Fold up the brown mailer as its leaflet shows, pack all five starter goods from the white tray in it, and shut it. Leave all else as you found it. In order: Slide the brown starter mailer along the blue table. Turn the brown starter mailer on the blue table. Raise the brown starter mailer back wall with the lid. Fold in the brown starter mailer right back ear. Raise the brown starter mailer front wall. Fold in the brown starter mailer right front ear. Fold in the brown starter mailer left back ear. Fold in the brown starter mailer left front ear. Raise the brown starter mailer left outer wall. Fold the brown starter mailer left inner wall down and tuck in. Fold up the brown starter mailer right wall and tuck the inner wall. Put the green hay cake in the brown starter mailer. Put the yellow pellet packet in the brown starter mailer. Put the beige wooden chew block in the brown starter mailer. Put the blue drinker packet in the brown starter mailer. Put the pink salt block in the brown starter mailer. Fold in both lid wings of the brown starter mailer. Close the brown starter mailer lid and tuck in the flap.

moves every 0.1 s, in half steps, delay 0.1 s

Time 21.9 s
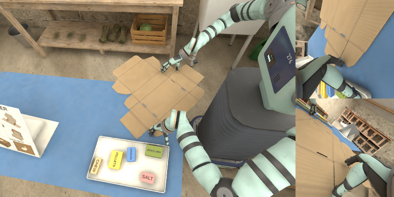C561 R521701412474595486407471477081t512489603i518589604m504589605e614643460 L507697301492587450569469435081t513511603i518409604m504411606e551630240

R480498537500508500500 L605498493503540492500i501499500
R474498525500508500500 L603500492505540496500e536486452
R471498516500510500500 L600502490507542498500i501499500
R470498503500510500500 L598504488507544498500i501500500
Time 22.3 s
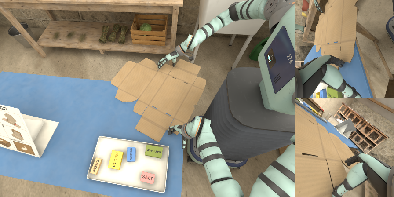C561 R515702419473596488406471483081t512489603i518589604m504589605e611643460 L529697299480589458545471416081t513511603i518409604m504411606e559627229

R468496493502508501500t502501500 L594504490508546499500
R470496487502508501500 L583504492511544498500
R475496484500508500500 L569504491508540499500
R479496484t501500500 L551502495507530498500i500499500
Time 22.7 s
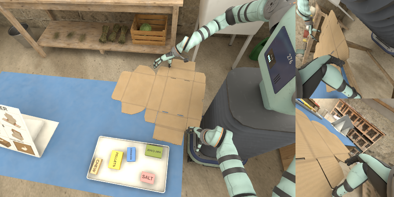C561 R508701416472596489405471489081t513490603i518589604m504589605e606647455 L546698298469591473516477404081t513511603i518412604m504411606e568624220

R484496488500502500500 L534500498506522499500
R490496493500502500500t501499500 L518500499i499499500
L507496498501504498500
R497486508 L502482494
